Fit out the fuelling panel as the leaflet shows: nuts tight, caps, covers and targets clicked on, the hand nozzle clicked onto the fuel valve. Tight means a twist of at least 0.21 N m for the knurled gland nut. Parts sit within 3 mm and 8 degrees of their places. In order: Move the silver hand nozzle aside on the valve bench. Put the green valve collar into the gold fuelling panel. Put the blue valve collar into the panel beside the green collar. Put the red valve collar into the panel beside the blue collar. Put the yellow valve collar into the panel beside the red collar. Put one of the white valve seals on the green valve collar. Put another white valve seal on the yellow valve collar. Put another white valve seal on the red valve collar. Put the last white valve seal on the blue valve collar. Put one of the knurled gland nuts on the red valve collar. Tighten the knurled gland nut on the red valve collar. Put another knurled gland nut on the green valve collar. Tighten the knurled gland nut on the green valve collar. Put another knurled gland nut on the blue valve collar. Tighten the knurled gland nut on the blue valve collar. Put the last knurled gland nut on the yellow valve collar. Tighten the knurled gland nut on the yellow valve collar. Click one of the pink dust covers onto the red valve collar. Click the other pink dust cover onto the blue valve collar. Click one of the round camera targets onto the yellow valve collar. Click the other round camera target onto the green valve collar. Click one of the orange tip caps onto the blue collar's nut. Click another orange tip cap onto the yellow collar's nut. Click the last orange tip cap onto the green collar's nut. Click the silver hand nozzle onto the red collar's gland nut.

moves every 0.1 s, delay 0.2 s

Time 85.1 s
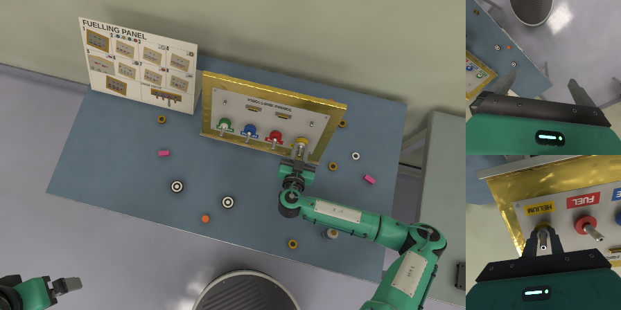C574 R556785341524531592403499526036e629753258 L415674235500600499409500458110e374637153

R500498496
R497494485
R494491472498500501500
R498492461494500502500
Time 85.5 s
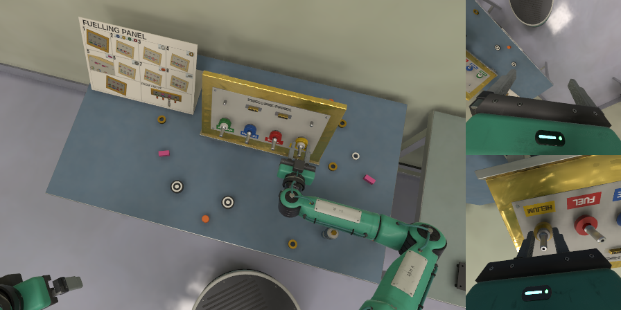C574 R556785340524531592403498526038e629753257 L416674235500600499409499458110e374637153

R505496457489501503503e514490494
R518504463485501504500
R530513472483500504500
R536517477482500504500
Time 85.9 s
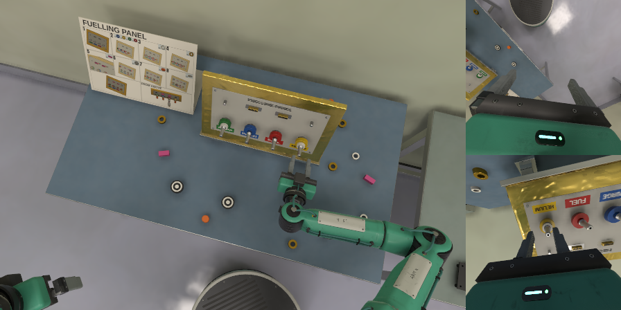C574 R556783324523542588404498526041e636748254 L416674235500600499409500458110e374637153

R538517477481501505503
R537516477481501505500
R536516476481500505500
R536516476482500505500
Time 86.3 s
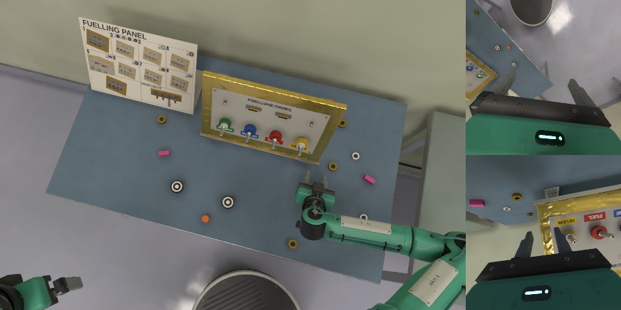C574 R571790314519565573404498527044e649727249 L416674235500600499409499458110e374637153

R537515475482500504500
R537515475481500504500
R538515474481500505500
R537515474481501505500
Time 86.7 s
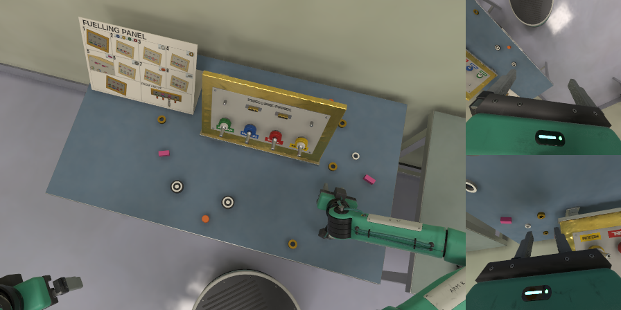C574 R587797304514583553404499527044e654701247 L416674235500600499409499458110e374637154

R537515474481501505500
R537515474481500505500
R537515473481499505500e495475500
R535518474482500505500
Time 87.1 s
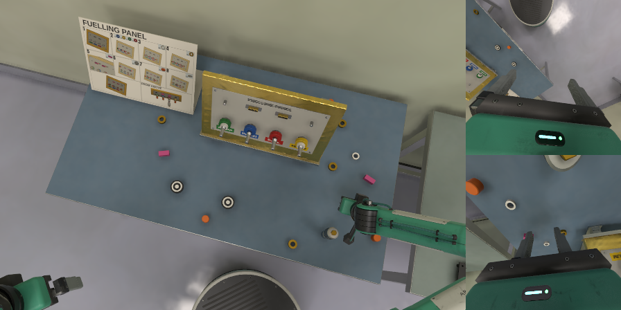C574 R603805293507596528404499527044e653682246 L416674235500600499409499458110e374637154

R530522478483500504500
R518525485488500503500
R505524492494500502500
R500515496
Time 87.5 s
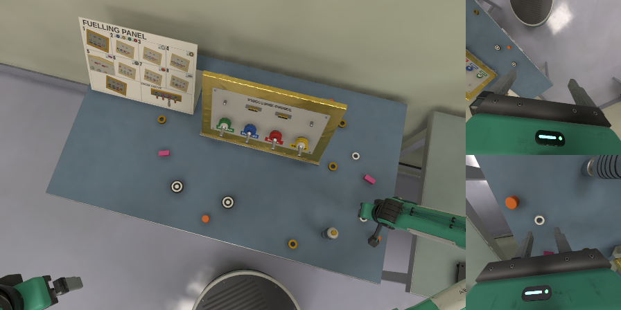C574 R616814284501600504404500527044e652681248 L416674235500600499409499458110e374637154

hold
R500499499500500499500
hold
hold
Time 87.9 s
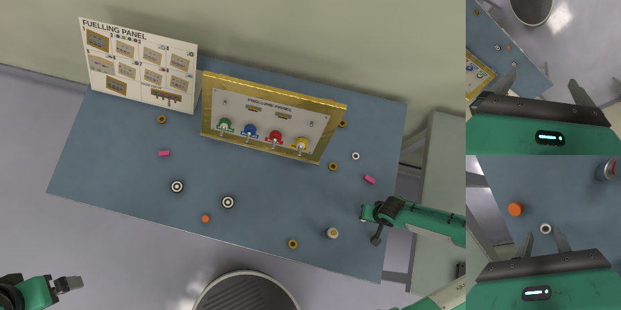C574 R617819283499600500404499527044e653685248 L416674235500600499409499458110e374637153

R498505501
R497512503
R497516502
R499515500
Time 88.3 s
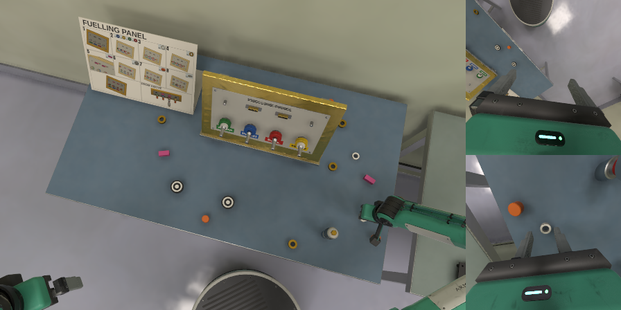C574 R616821284500600500404500527044e653689247 L416674235500600499409499458110e374637154

R499512499
R500508499
R500504499
hold
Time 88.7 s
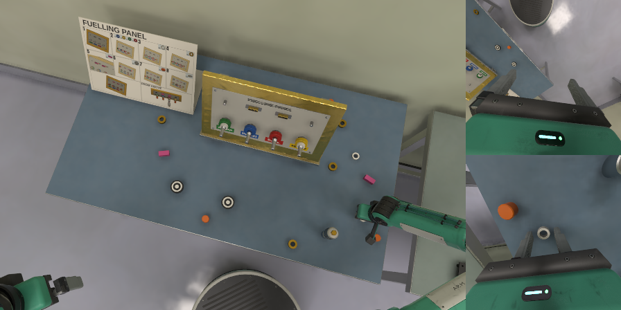C574 R616827284500600500404500527044e654696247 L416674235500600499409499458110e374637154

hold
R499499499500500500460
R499499499500500500460
R499498499500500500460
R500498498500500500473
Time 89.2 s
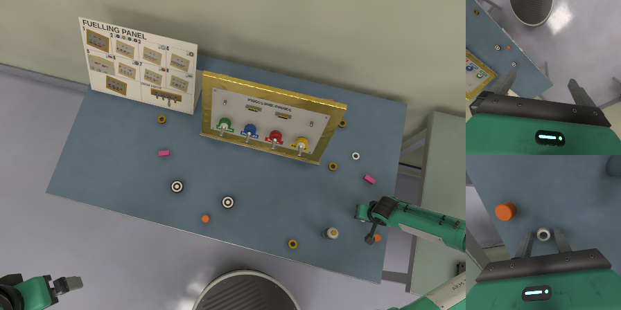C574 R616828284500600500404500527034e654697247 L416674235500600499409499458110e374637154

hold
hold
R499499499
hold
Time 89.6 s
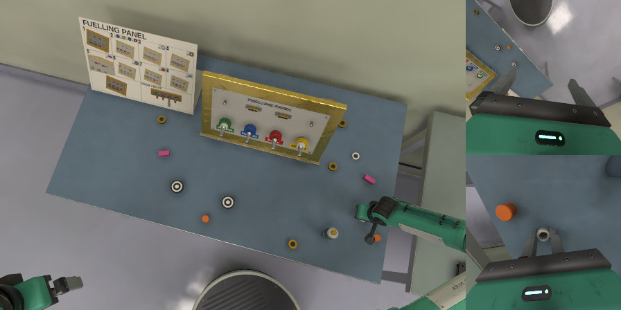C574 R616828284500600500404500527026e654696247 L416674235500600499409499458110e374637154

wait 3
R500499499
R500497499
R500484499502500500500
R497471501504500499500
R485465507509500497500
R470467513514500496500
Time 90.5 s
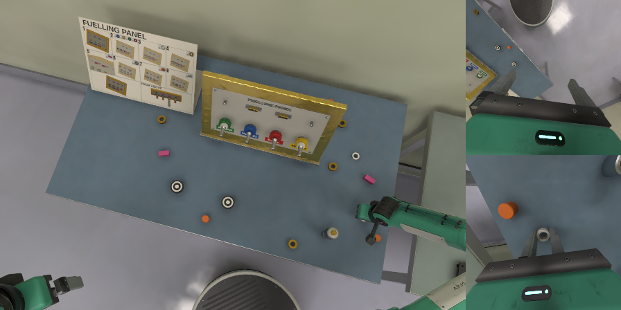C574 R616822285501600503404500527026e653690247 L416674235500600499409499458110e374637154

R459473517517500496500
R454478520519500496500
R453480521519500495500
R453479521519500495500
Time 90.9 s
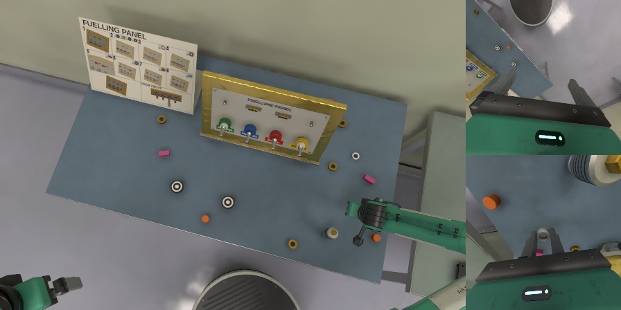C574 R600810292507597525404500527026e654691247 L416674235500600499409499458110e374637154

R453479520518500496500
R452478519518500496500
R452478519518500495500
R452478519518500495500
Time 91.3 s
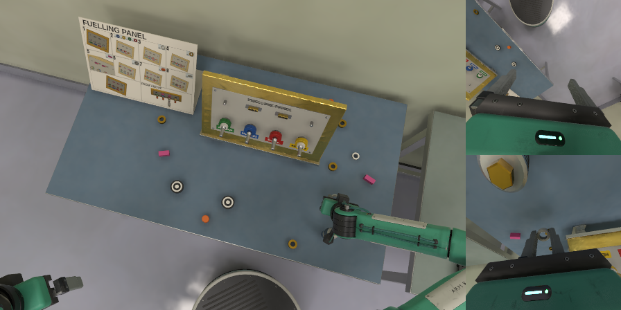C574 R580801301513586550404499527026e653714247 L416674235500600499409499458110e374637154

R452478519518499495500
R452478518518499495500
R451478518518500495500e455557515
R451478517518500495500e451547519
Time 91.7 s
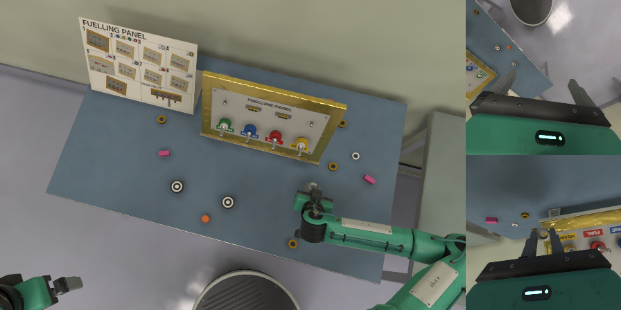C574 R560791310519569570404499527026e640744250 L416674235500600499409499458110e374637154

R452477517517499496500
R453477518517499496500
R456479522518500495500
R462483525517500496500
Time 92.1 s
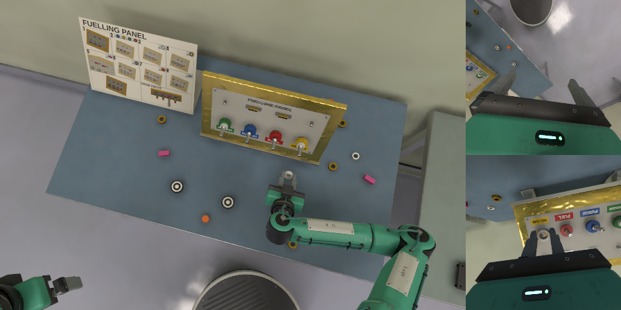C574 R540782318523548585404498527026e619762258 L415674235500600499409499458110e374637153

R480492526512499497500e478504513
R497502523
R505504514502499500500
hold
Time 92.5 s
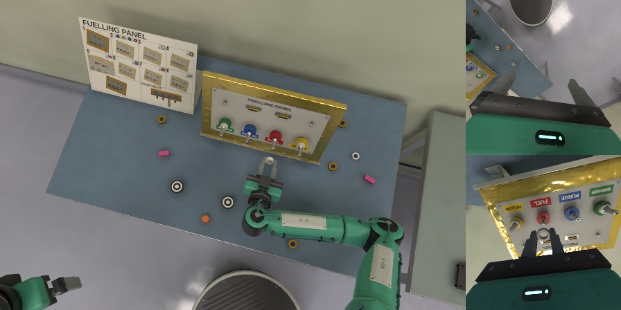C574 R530779329525531592404499527026e608765264 L415674235500600499409500458110e374637153

hold
hold
R502503506
R505506513
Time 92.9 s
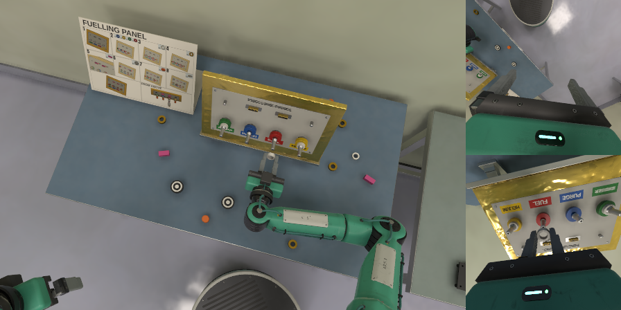C574 R531779330524530592403498526026e609765264 L416674235500600499409500458110e374637153

R506505515
R505504515
R505505516
R505505517
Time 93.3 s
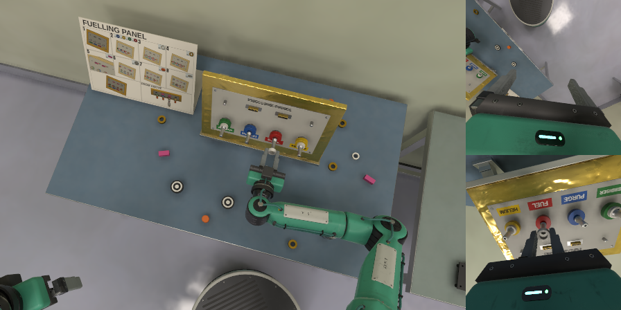C574 R532781336524531592404498526026e610764264 L416674235500600499409500458110e374637153

R505505518
R506505518e499495505
R505504514
R503503509
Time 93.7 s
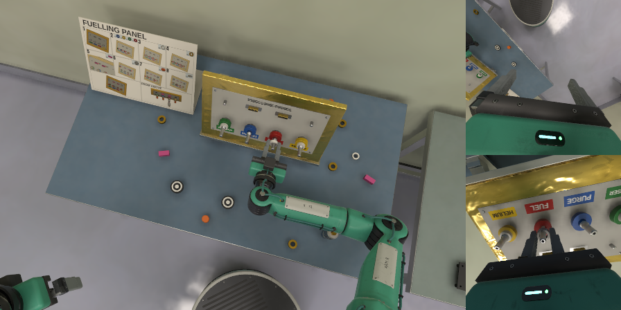C574 R534784344525530592404498526026e610763265 L415674235500600499409500458110e374637153

R502501504
hold
hold
hold
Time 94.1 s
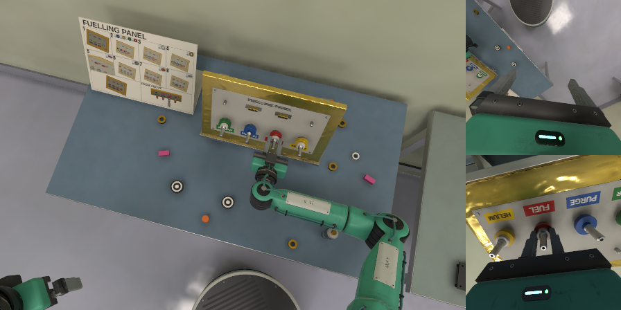C574 R535785346524530592403498526026e610762265 L415674235500600499409500458110e374637153

R501500501500500500513
hold
hold
hold
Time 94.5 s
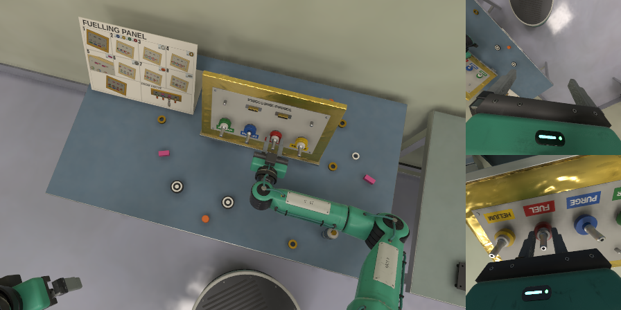C574 R535785347524530592404498526039e610762265 L415674235500600499409500458110e374637153

R500498498
R497495486499500500500
R495491472498500500500
R502493460493499500500e510499494
R514499456488498501500e522493490
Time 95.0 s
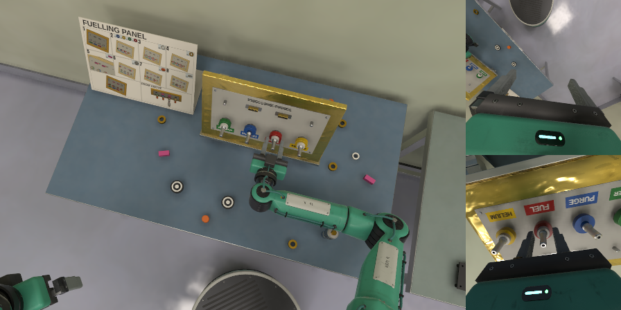C574 R534783341524532592403498526039e610763265 L416674235500600499409499458110e374637153

R530508463485497501500e536483487
R544517472483497501503e546473484
R550521480481497502500e550462484
R551520483481496502500
